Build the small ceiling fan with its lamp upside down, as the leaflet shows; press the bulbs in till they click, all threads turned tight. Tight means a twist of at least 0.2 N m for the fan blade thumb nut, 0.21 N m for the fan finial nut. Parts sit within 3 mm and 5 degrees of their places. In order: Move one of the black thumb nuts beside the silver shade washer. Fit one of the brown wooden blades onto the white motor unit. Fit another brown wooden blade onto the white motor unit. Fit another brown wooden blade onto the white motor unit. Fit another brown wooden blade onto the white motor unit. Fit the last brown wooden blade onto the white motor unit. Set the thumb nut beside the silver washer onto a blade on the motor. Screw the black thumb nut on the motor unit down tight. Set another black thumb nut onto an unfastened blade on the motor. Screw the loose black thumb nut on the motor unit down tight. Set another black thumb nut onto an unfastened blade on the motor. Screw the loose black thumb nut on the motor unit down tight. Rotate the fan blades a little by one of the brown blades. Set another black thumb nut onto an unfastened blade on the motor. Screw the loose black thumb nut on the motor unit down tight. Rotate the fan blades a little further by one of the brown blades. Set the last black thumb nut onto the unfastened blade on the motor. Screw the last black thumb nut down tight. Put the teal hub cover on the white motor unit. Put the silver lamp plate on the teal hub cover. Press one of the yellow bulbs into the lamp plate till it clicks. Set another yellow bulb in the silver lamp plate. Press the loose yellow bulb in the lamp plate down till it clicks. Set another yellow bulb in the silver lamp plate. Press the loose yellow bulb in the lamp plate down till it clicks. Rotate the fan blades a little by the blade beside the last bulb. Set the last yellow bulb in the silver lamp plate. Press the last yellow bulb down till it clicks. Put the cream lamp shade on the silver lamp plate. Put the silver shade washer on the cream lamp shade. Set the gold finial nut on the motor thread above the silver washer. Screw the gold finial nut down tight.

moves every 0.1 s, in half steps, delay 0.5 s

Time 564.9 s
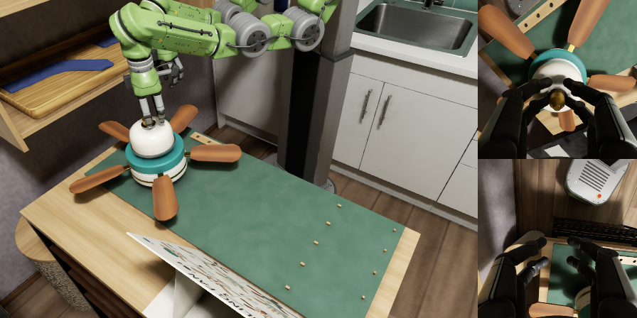C544 R435662521500600500589500454031t518476646i518523646m482523646r482477646e488626570 L439643441500600501526501403016t518516647i518484646m482481648r482520648e505602476

L488500493499620502500m500509497e484498491
L486498497499620502500r500489496e483498493
L484498500500618500500m500510496e482490495
L485498503500618500500r500488495e484490496
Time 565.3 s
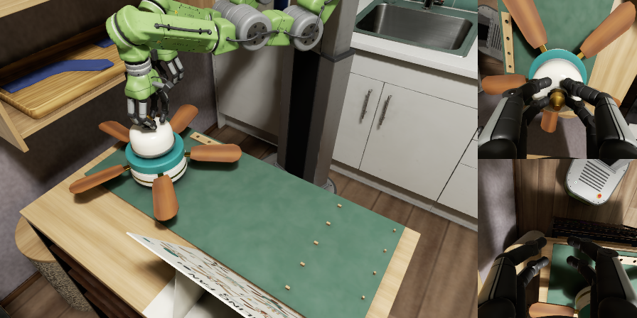C544 R435662521500600500589500454031t518476646i518523646m482523646r482477646e488626570 L439643438500600500452500412017t518516647i518483647m482481648r482520648e505596474

L486498508501618503500m500511496e487496499
L489498512501618503500m500512496r500488495e488496500
L492496514499618502500m500513496r500487495e489496503
L494498515500612500500t500503500i500497500m500510496r500491496e491496504
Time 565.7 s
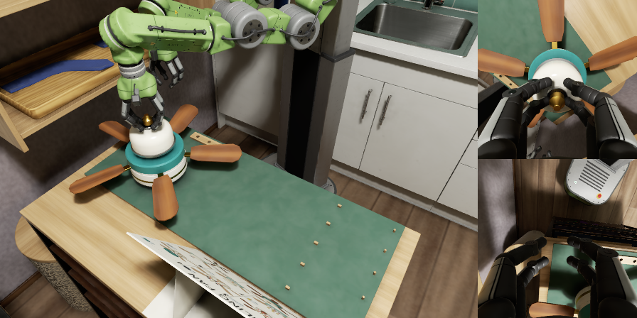C544 R434663521500600500589500454031t518476646i518523646m482523646r482477646e488627570 L435643436500600500400500493016t518516647i518484646m482481648r482519648e502594472

L498498512500574500500t500509500i500491500m500503496r500497496e494496503
L501496505500534500500t500510500i500489500m500500496r500500496e497496501
L503496502i500492500m500499497r500501497
Lm500498499r500502499
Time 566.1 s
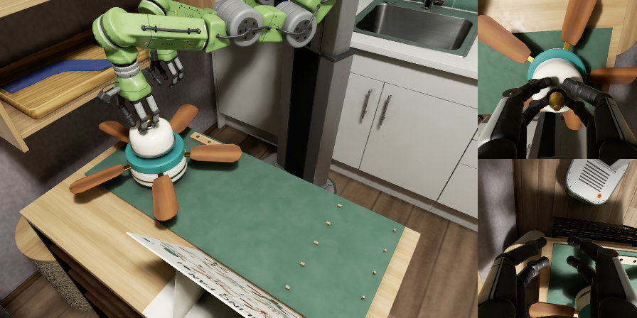C544 R434662521500600500589500454031t518476646i518523646m482523646r482477646e488627570 L432643437500600501431500572016t518516647i518484646m482481647r482519647e500592472

Lm500497500r500503500
Lm500497501r500503501
L503500499500492500500m500496502r500505502
L506498494500452500500m500496502r500504502
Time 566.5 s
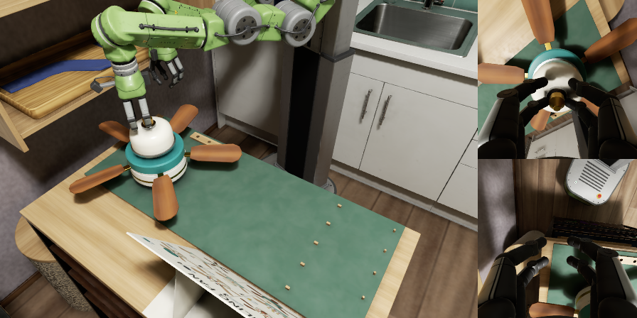C544 R434662521500600500589500454031t518476646i518523646m482523646r482477646e488627570 L431643439501600500470500596034t518525647i518476646m482479645r482520645e499592473

L510498490500408500500
L516498488499386502500
L517500491500382500500
L519500495500382500500
L521498496500382500500
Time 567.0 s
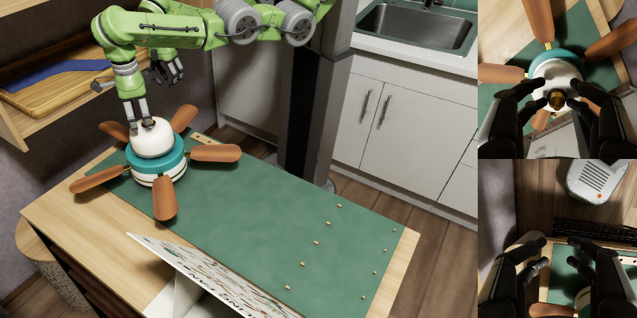C544 R434662521500600500589500454031t518476646i518523646m482523646r482477646e488627570 L431643439501600500468500595038t518527647i518473646m482476645r482524645e499592473

L522498501500382500500
L519498506501382498500e508516502
L517500510499382497500e507504504
L516498512499382497500
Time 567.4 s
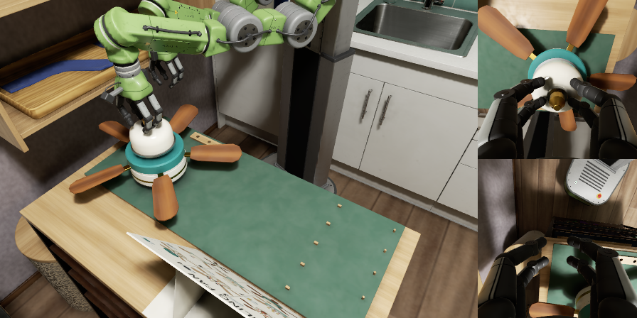C544 R434662521500600500589500454031t518476646i518523646m482523646r482477646e488627570 L433643436500600501411500546038t518527647i518473646m482473646r482526646e500597472

L514498515500382500500
L511498518500382500500
L507498520500382500500
L502500520500382500500
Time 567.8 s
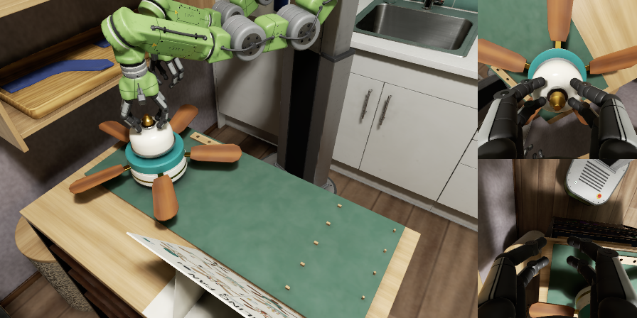C544 R434662521501600500589500454031t518476646i518523646m482523646r482477646e488627570 L437643436500600501408500461038t518527647i518473646m482473646r482526646e502602472

L499498518501382498500
L495498518501384498500
L491498516500384500500
L490498513500382500500
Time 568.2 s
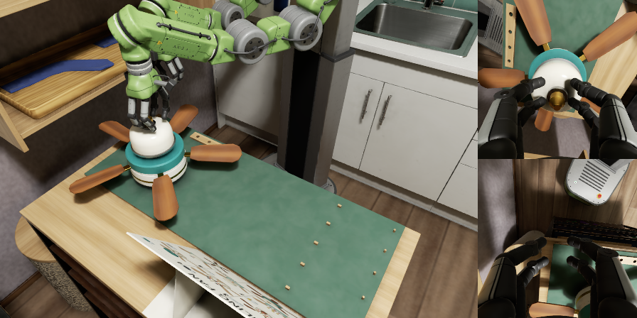C544 R434662521500600500589500454031t518476646i518523646m482523646r482477646e488626570 L439643439500600500472500404038t518527647i518473646m482473646r482526646e503606474

L488498509500382500500
L487500506500382500500
L485498503499382502500
L485496498499382502500t500497500i500503500m500502500r500498500
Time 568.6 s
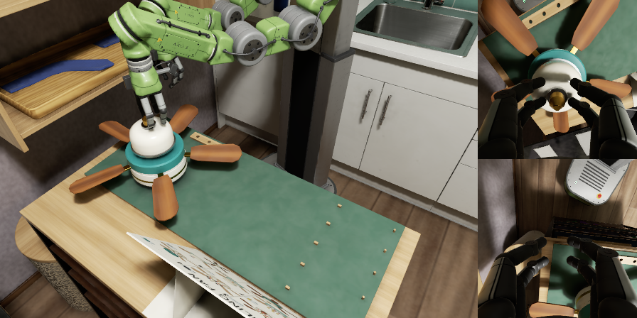C544 R434662521500600500589500454031t518476646i518523646m482523646r482477646e488626570 L439643443500600500556500417038t518527647i518473646m482473646r482526646e503608475

L487498495500382500500t500491500i500508500m500508500r500492500
L491498492500388500500t500497500i500502500m500502500r500498500
L497498494499426502500t500492498i500512497m500512497r500488497
L501496498499474502500t500498500i500502500m500501500r500499500
